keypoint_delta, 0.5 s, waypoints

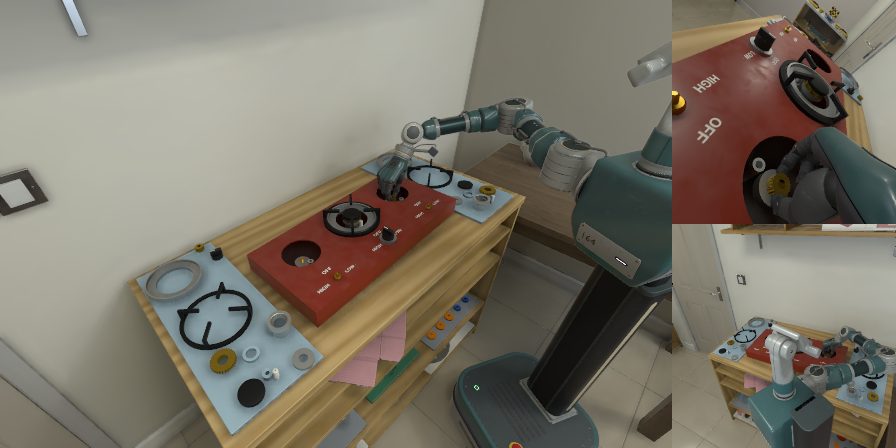R 172 655 995, 0 100 -1, -73 0 -68, 10, tips 11 30 124, 18 65 125, 7 45 69, -10 42 62, -21 41 56. Base. Camera 1558, -2 61 79, 100 4 0

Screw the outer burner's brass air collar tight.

R500500500506499505496499495t502495500i499505499m500500500r500500500l500500500 B500500500
